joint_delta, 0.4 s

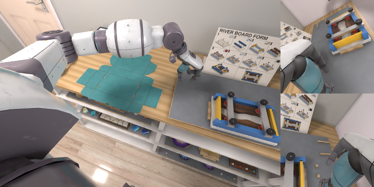R joints 34 22 2 112 11 -101 19, 679 -374 200, 0 0 -100, 95 -31 0, 23, tips 21 28 153, 22 88 155, 9 54 92. L joints 69 49 -68 107 74 -56 -7, 640 100 145, 0 0 -100, -50 86 0, 18, tips 21 -31 153, 23 -85 155, 9 -54 93. Torso joints 556. Base. Camera 107 40 676, 49 32 -81, 55 -84 0

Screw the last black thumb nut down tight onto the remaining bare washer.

done
